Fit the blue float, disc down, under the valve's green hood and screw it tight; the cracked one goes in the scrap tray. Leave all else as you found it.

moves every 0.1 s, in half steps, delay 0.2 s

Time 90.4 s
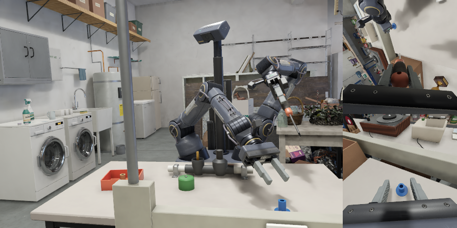C505 R572572441526555420405500469048e543511560 L605524508503567426545565561032e657488608

R497498503
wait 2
R497500501
R499520497
R502544492
R503558488
R505554485
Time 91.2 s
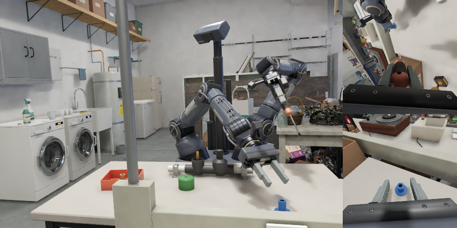C505 R572576440526555420405500469048e543513558 L605524508503567426545565561032e657488607

R507542481497498501500
R507530481
R501512487500500500500
R502502496
hold
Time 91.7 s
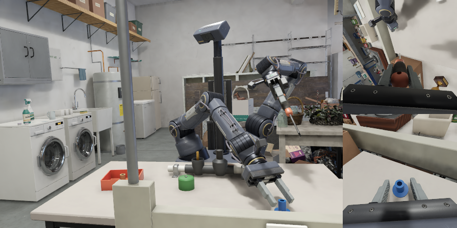C505 R574586435526554420405500468048e543522553 L605524508503567426545565561032e657488608

R499498502500500500471
hold
hold
hold
hold
hold
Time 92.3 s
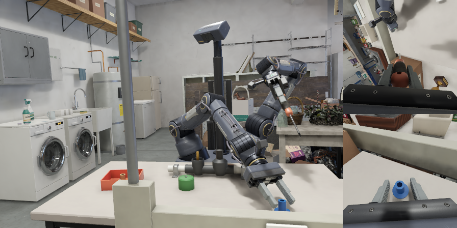C505 R574586435526555420405500469036e544523553 L605524508503567426545565561032e657488608

hold
R498498504498500499496
hold
hold
hold
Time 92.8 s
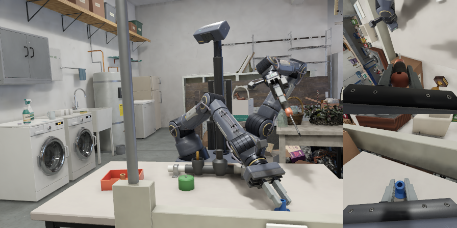C505 R574586435526554420405500469021e543523553 L605524508503567426545565561032e657488608

hold
R497472501
R496446505
R489430519502498501500
R481438537506498501500
R464452560509498500500
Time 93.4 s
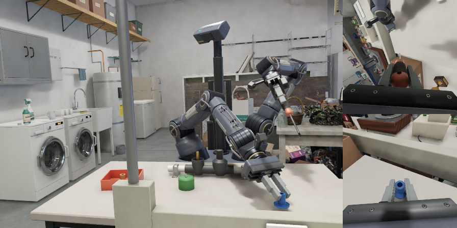C505 R573578437527554420405500468021e544518555 L605525508503567426545565561032e657488608

R453468584512498499500
R445480596512496499500
R445482600513496500500
R446484598512494499500
R448482599510492498500
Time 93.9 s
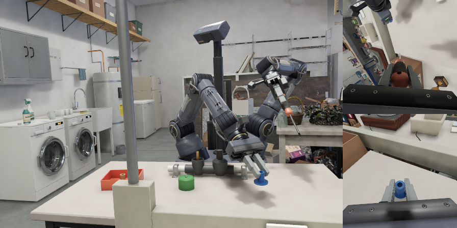C505 R561569459529562427406504466021e531496567 L604524508503567426545565561032e657488607

R444482598507490499500
R444482598504488500500
R447482597500486500500
R445480596498486499500
R445478596496484498500
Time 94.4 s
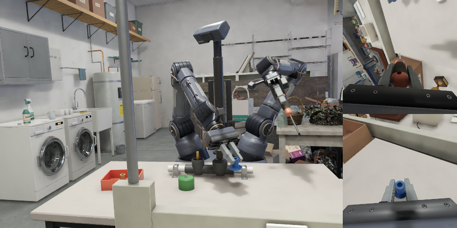C505 R549565481536564432409506458021e508483582 L605524508503567426545565561032e657488608

R447478597496482500500
R447480597494482499500
R447480597492480498500
R447480597490480498500
R448478595489480499500
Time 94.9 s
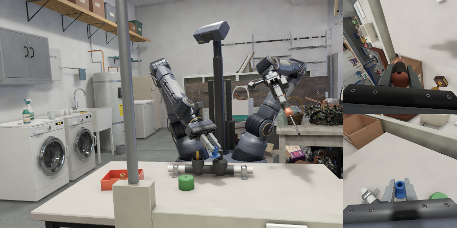C505 R535560505546560435417504445021e483480602 L604524508503567426545565561032e657488607

R454482585489480499500
R461486575490482498500
R476504548495488497500
R487518523
R495518506500498500500
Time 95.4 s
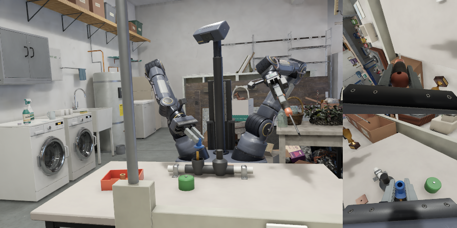C505 R525557525557554438426500432021e480478623 L604524508503567426545565561032e657488607

hold
R499500502
hold
R500500500
R501508498
R503518499
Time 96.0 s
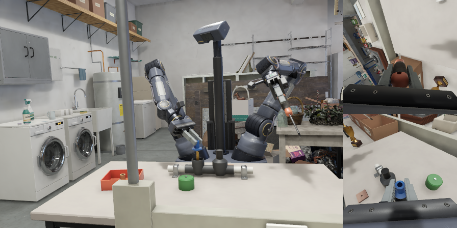C505 R524559525557554438427500432021e479479621 L604524508503567426545565561032e657488607

R503526499
R502528501
R499536502e477512469
R499542502
R499540502
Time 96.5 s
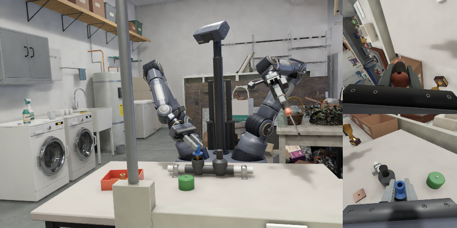C505 R525566524557554438427500432021e476480615 L604524508503567426545565561032e657488607

R501530503
R501516503
hold
hold
hold
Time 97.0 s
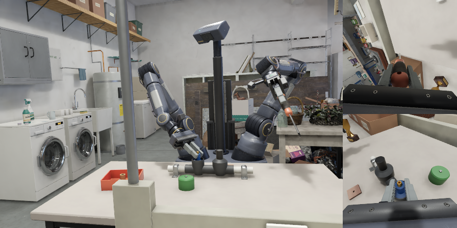C505 R525572525557554438426500432021e472483610 L604524508503567426545565561032e657488607

hold
R502500501
R504500500
hold
hold
hold
R502500501500500500516
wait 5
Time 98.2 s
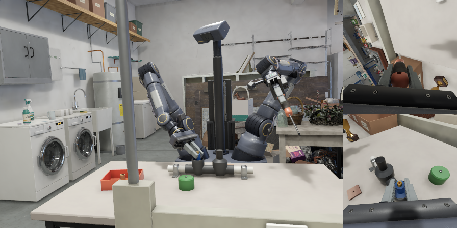C505 R525572524557554438426500432032e472483610 L604524508503567426545565561032e657488607

hold
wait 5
R490478513
R481458522500500500540
R473448521
R470454508
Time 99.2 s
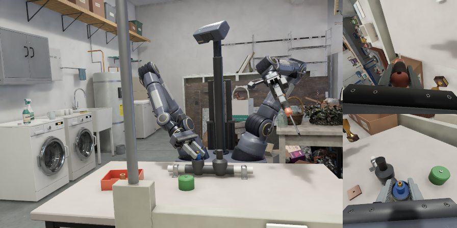C505 R524570526557554438426500432037e475481615 L604524508503567426545565561032e657488607

R461472480503500503500
R456494451505502504500
R457516425506502505500
R458528415506502505500
R460538409506502505500
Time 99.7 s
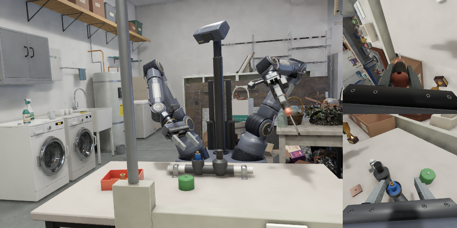C505 R515563521555557439426500433077e475481615 L604524508503567426545565561032e657488607

R466542412505502504500
R475540425504502506500
R482532443
R490518469501502503500
hold
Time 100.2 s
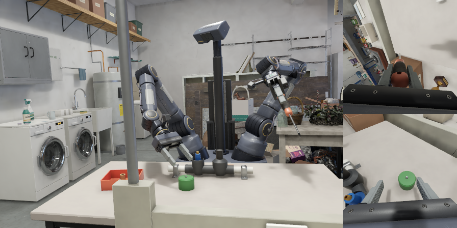C505 R506573499552562442425500434077e469489594 L604524508503567426545565561032e657488607

hold
hold
hold
hold
R507516494
R512536488
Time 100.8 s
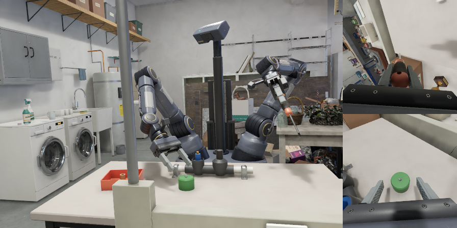C505 R506575497551563441425500434077e469489593 L604524508503567426545565561032e657488607

R516548485
R514548484
R516540483
R516536483
R516526483
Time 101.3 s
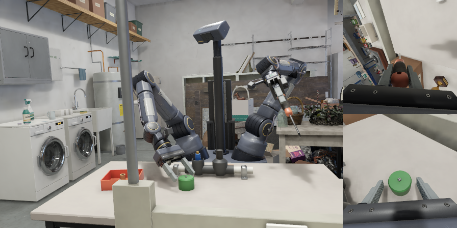C505 R509585493551563442425500434077e466496584 L604524508503567426545565561032e657488607

R513518486
R510508492
hold
hold
R499498502500500500476
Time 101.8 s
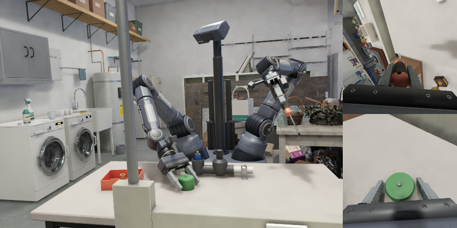C505 R512590490551563441425500434077e465500579 L604524508503567426545565561032e657488608

hold
hold
hold
hold
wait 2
R499500502500500500493
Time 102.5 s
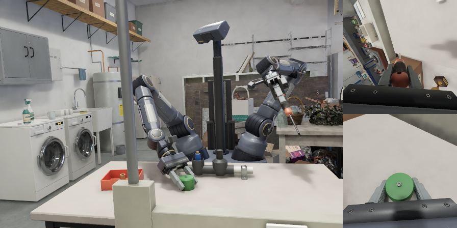C505 R512590490551563442425500434057e465500579 L604524508503567426545565561032e657488608

R499500502500500500504
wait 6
R499472502
R500446504
R507422519
R512422536
R518424561
R527434581
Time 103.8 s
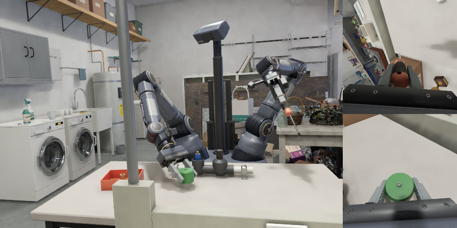C505 R512579492551563442425500434057e471491587 L604524508503567426545565561032e657488607

R532440588500498500500
R538442590
R541450587500496500500
R540462580
R533490563
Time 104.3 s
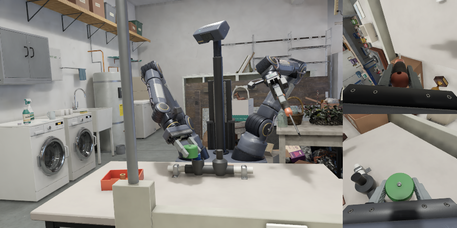C505 R520563512551563442425500434057e478480611 L604524508503567426545565561032e657488607

R523518541500498500500
R512538521
R505542509
R500542504
R499536502
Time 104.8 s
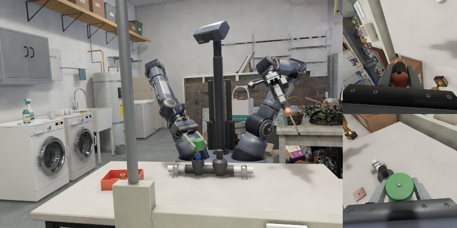C505 R526565523552563442426500432057e479479615 L604524508503567426545565561032e657488607

R499522502
hold
hold
hold
R502502501
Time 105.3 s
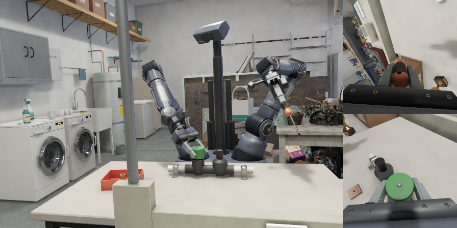C505 R526571524552563443426500432057e476480611 L604524508503567426545565561032e657488607

R502506501
R500510500
R499510502
hold
hold
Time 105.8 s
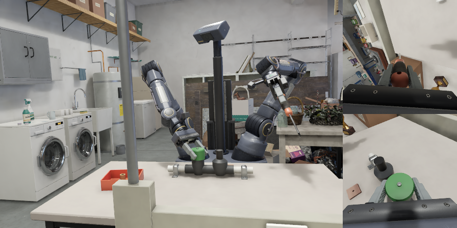C505 R526573523552563443426500432057e475481609 L604524508503567426545565561032e657488607

hold
R500502500
R500504500500500500520
hold
hold
R501500503
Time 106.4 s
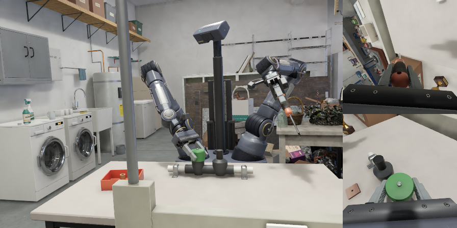C505 R526574523552563443426500432057e475482608 L604524508503567426545565561032e657488607

hold
hold
hold
hold
R487478514 L472498507507496503500
R474456528 L442498515515492505500
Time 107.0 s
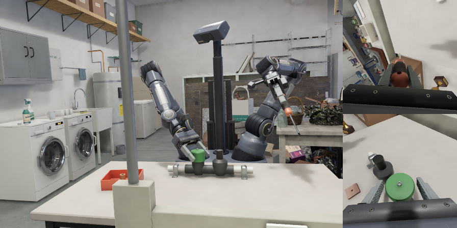C505 R526574523552563443426500432077e475482608 L604524508503567426545565561032e657488607

R464440541498498499500 L413496522523488506500
R458438549499496497500 L402496526528486506500
R444438556496492494500 L396496525530486507500
R431440563494488493500 L391496527530486507500
R425444567493486492500 L393496526529486509500
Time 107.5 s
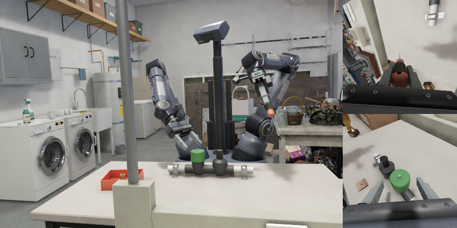C505 R516561533555561443428500431077e482477629 L584524513506581442535553578032e640479596

R425444567491484491500 L395496527529486509500
R433452559493486492500 L395494527529486509500
R449462545494488493500 L395494527529486509500
R473478525 L396494525530486507500
R491492509 L396496525530486507500
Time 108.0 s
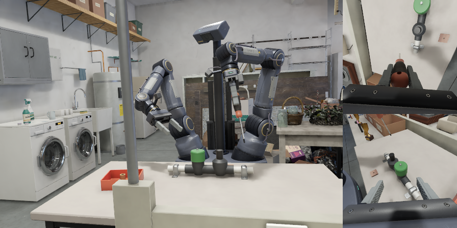C505 R499548548565554446436500423077e490477641 L556523519506594466521532593032e616474584

L395494527529486509500
L396494525527486508500
L405494525525486507500
L417498522523488506500
L448506513515492505500
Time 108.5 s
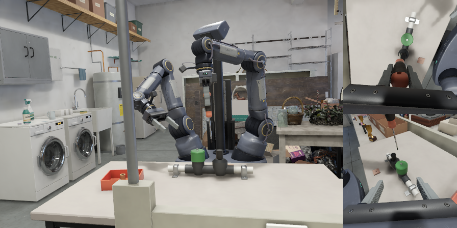C505 R498547549566553447437501422077e490477641 L530522525503600492507508599032e591479574

L475516506507496503500
L496512505
hold
hold
L502500501
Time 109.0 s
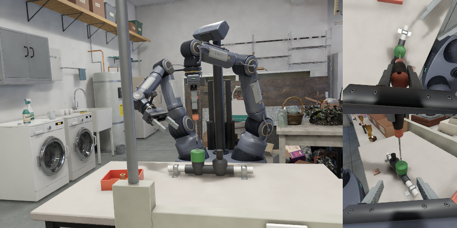C505 R498547549566553447437500422077e490477641 L522524527500600499503501600032e585482571

hold
hold
R504498502 L504498500
R504498500
hold
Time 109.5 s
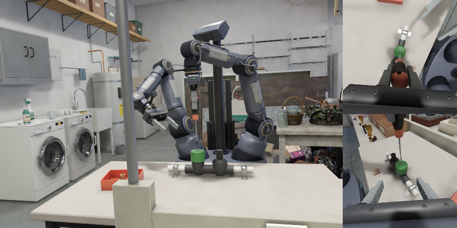C505 R498547549566553447437501422077e490477641 L522525527500600499503501600032e585482571

R504498502
hold
hold
L504512502502500501500
L504524502
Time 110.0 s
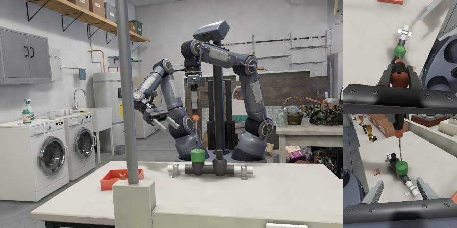C505 R498547549566553447437500422077e490477641 L522525527500600499503501600032e585482571

L504526502
L504518502500506500500
L503510503500542500500
L505506504500584500500
L505506504502606501500
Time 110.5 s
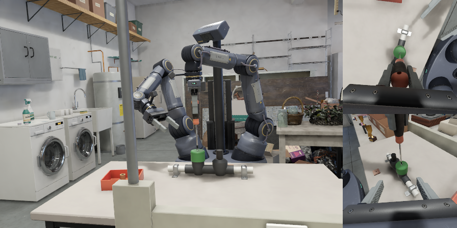C505 R498547549566553447437500422077e490477641 L522529527500600500514500599032e587481570

L505504504502612501500
L505504504501612498500
L505504503501610498500
L505504503501612498500
L506504501500612500500
